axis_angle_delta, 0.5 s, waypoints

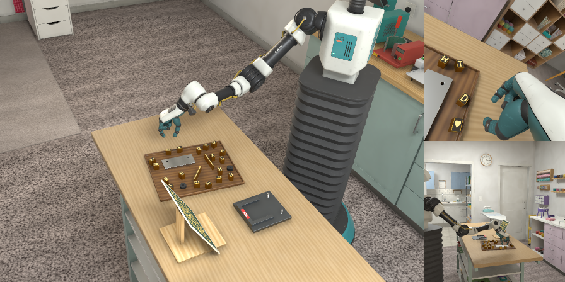R 544 -549 71, 1 0 -100, 57 -82 0, 17, tips 15 24 124, 15 70 125, 6 43 74, -10 40 66, -22 39 60. Base. Camera 1816 256 1204, -71 -34 -61, -46 89 4

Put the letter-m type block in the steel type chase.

position: 0.1 0.0 -0.1; rotation: 0.43 0.88 -0.19 0.1; thumb: 0.0 0.0 0.0; index: 0.0 0.0 0.0; middle: 0.0 0.0 0.0; ring: 0.0 0.0 0.0; little: 0.0 0.0 0.0
base: 7.4 -3.0 4.4
